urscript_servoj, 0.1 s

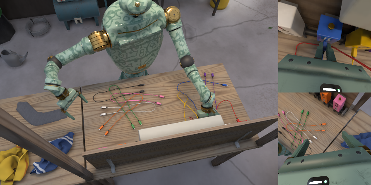R joints -28 60 60 117 130 -113 7, 341 -491 263, 42 30 -86, 58 -82 0, 110. L joints 53 3 -15 55 38 -76 17, 708 175 83, 56 -15 -82, -25 -97 1, 13. Torso joints 346. Base. Camera 934 -389 1320, -45 21 -87, 44 90 -1
servoj([-0.4953, 1.0554, 1.0523, 2.0337, 2.2752, -1.9742, 0.1215]) # right
rq_move(0) # right
servoj([0.9227, 0.0592, -0.2605, 0.9650, 0.6613, -1.3329, 0.2961]) # left
rq_move(226) # left
set_torso([0.346])
set_base([0.000, 0.000, 0.0000])

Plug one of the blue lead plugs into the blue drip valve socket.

servoj([-0.4957, 1.0544, 1.0534, 2.0347, 2.2754, -1.9748, 0.1218]) # right
servoj([0.9175, 0.0604, -0.2591, 0.9753, 0.6636, -1.3398, 0.2988]) # left
rq_move(255) # left
